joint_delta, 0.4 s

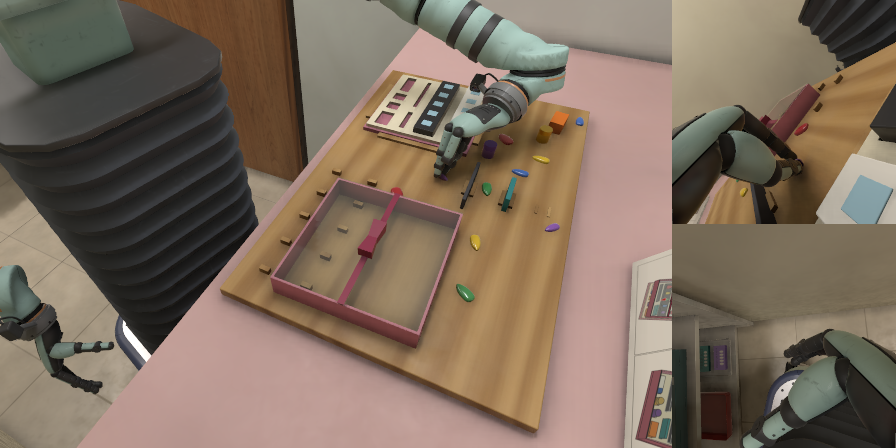R joints -28 13 -19 65 -143 1 -79, 135 -236 551, 67 57 -47, -5 -60 -80, 81, tips 13 -10 103, 18 89 104, 3 90 105. L joints 34 38 -18 44 147 -119 -71, 438 290 830, -7 -46 -88, 12 88 -47, 0, tips 13 -35 104, 14 -46 106, 5 -38 54. Torso joints 312. Base. Camera 661 -176 1255, -47 48 -74, 74 68 -2

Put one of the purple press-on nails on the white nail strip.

Rt500500500i500500500m500500500 L508504501478509483497500t500504500i501497499m500500500 B500500500
